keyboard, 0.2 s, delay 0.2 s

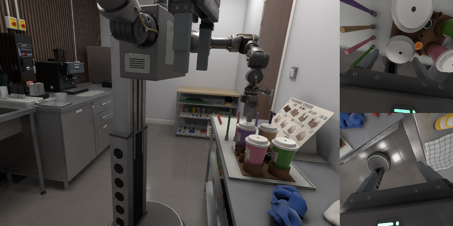R 39 3 319, 0 100 0, -40 0 -92, 110. L 418 262 930, 0 100 0, -15 0 -99, 92. Base. Camera 463, 1 27 96, 100 -5 0

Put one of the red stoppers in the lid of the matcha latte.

L> d2 r4 w46 x37
